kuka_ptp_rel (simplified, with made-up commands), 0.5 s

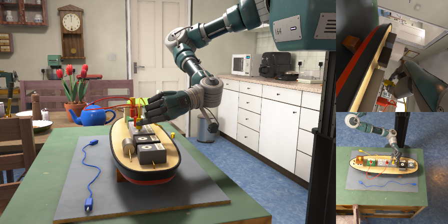R joints 69 34 -123 121 -35 -76 42, 485 -11 966, 90 -25 -36, 31 94 12, 3, tips 15 34 124, 17 58 126, 7 45 62, -10 43 56, -22 41 50. Torso joints 805. Camera 496 734 1136, -11 -98 -19, -99 11 0

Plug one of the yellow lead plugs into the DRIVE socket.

PTP_REL {A1 -0.01, A2 -0.85, A3 -0.08, A4 -0.69, A5 1.96, A6 0.20, A7 -2.09}
GRIP(0.0)
SET_thumb({thumb_x 1.6, thumb_y 16.3, thumb_z -9.2})
SET_index({index_x 3.0, index_y -16.4, index_z -10.1})
SET_middle({middle_x 0.0, middle_y -0.1, middle_z 1.0})
